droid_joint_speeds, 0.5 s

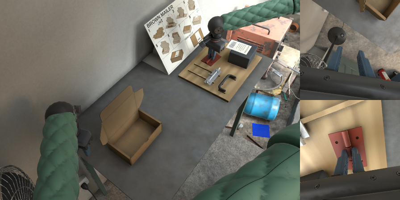R joints 53 46 -80 94 62 -75 -44, 734 -257 31, 0 0 -100, 100 8 0, 11. L joints 82 82 -101 106 84 -73 -36, 627 606 230, -3 -1 -100, -87 -49 3, 35. Torso joints 900. Camera 125 673 1041, 49 -38 -79, -67 -74 -6

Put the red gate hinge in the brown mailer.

[0.14, 0.09, 0.11, 0.26, 0.12, -0.26, 0.15, 1.00, 0.00, 0.01, 0.00, 0.00, 0.00, 0.00, 0.00, 0.68, 0.000]
